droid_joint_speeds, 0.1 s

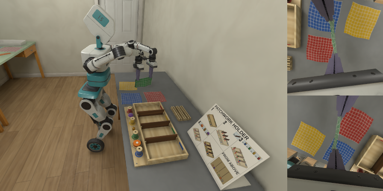R joints 124 19 -115 97 121 -75 34, 434 -64 168, 0 0 -100, 53 -85 0, 2. L joints 107 1 -105 52 112 -90 -99, 561 16 167, 0 0 -100, -54 84 0, 2. Torso joints 320. Base. Camera 483 -1365 803, 1 85 -53, 100 3 7

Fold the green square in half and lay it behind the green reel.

[0.00, 0.00, 0.00, 0.00, 0.00, 0.00, 0.00, 0.96, 0.00, 0.00, 0.00, 0.00, 0.00, 0.00, 0.00, 1.00, 0.000, 0.000, 0.000, -0.56]
